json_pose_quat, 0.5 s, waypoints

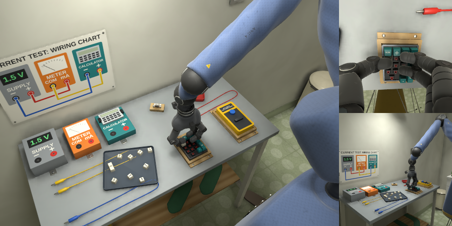R 540 75 41, 1 -8 -100, 8 -99 8, 13, tips 0 -18 158, 15 18 160, -15 17 160. Camera -62 420 954, 62 -28 -74, -40 -92 1
{"arm": {"position": [0.540, 0.075, 0.041], "rotation": [0.040, 0.998, 0.042, 0.005], "gripper": 0.013, "thumb": [0.000, -0.018, 0.158], "index": [0.015, 0.018, 0.160], "middle": [-0.015, 0.017, 0.160]}}

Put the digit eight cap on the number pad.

{"arm": {"position": [0.557, 0.170, 0.066], "rotation": [-0.002, 0.978, 0.211, 0.002], "gripper": 0.015, "thumb": [0.000, -0.019, 0.159], "index": [0.015, 0.017, 0.161], "middle": [-0.015, 0.016, 0.160]}}
